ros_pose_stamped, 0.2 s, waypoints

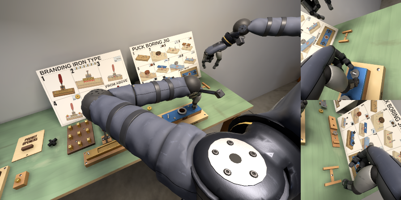R 538 -260 1031, 0 0 -100, 67 75 0, 20, tips 15 23 124, 15 72 125, 6 43 74, -10 40 66, -21 39 60. L 412 -59 949, 3 -3 -100, -58 82 -4, 14, tips 15 -26 124, 15 -66 126, 6 -45 63, -10 -42 56, -22 -42 51. Base. Camera 45 340 1454, 68 -30 -67, -48 -88 -9
right_pose: {position: {x: 0.5377, y: -0.2599, z: 1.0308}, orientation: {x: 0.357, y: 0.934, z: 0.002, w: 0.001}}
right_gripper: {position: 0.0197}
right_thumb: {thumb_x: 0.0146, thumb_y: 0.0228, thumb_z: 0.1242}
right_index: {index_x: 0.0149, index_y: 0.0715, index_z: 0.1253}
right_middle: {middle_x: 0.0064, middle_y: 0.0434, middle_z: 0.0742}
right_ring: {ring_x: -0.0098, ring_y: 0.0401, ring_z: 0.0662}
right_little: {little_x: -0.0208, little_y: 0.0388, little_z: 0.0598}
left_pose: {position: {x: 0.4115, y: -0.0589, z: 0.9488}, orientation: {x: -0.303, y: 0.953, z: -0.019, w: 0.011}}
left_gripper: {position: 0.0139}
left_thumb: {thumb_x: 0.0151, thumb_y: -0.0262, thumb_z: 0.1243}
left_index: {index_x: 0.0154, index_y: -0.0656, index_z: 0.1255}
left_middle: {middle_x: 0.0061, middle_y: -0.0446, middle_z: 0.0631}
left_ring: {ring_x: -0.0104, ring_y: -0.0423, ring_z: 0.0560}
left_little: {little_x: -0.0219, little_y: -0.0418, little_z: 0.0506}
base: {forward: 0.0000, left: 0.0000, turn_left: 0.000}

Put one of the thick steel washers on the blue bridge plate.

right_pose: {position: {x: 0.5371, y: -0.2598, z: 1.0308}, orientation: {x: 0.357, y: 0.934, z: 0.002, w: 0.001}}
right_gripper: {position: 0.0198}
right_thumb: {thumb_x: 0.0144, thumb_y: 0.0227, thumb_z: 0.1242}
right_index: {index_x: 0.0154, index_y: 0.0708, index_z: 0.1255}
right_middle: {middle_x: 0.0063, middle_y: 0.0434, middle_z: 0.0742}
right_ring: {ring_x: -0.0098, ring_y: 0.0404, ring_z: 0.0669}
right_little: {little_x: -0.0213, little_y: 0.0388, little_z: 0.0597}
left_pose: {position: {x: 0.4114, y: -0.0586, z: 0.9486}, orientation: {x: -0.303, y: 0.953, z: -0.019, w: 0.011}}
left_gripper: {position: 0.0203}
left_thumb: {thumb_x: 0.0151, thumb_y: -0.0240, thumb_z: 0.1244}
left_index: {index_x: 0.0154, index_y: -0.0714, index_z: 0.1256}
left_middle: {middle_x: 0.0061, middle_y: -0.0446, middle_z: 0.0651}
left_ring: {ring_x: -0.0104, ring_y: -0.0413, ring_z: 0.0600}
left_little: {little_x: -0.0219, little_y: -0.0398, little_z: 0.0546}
base: {forward: 0.0008, left: 0.0000, turn_left: 0.000}
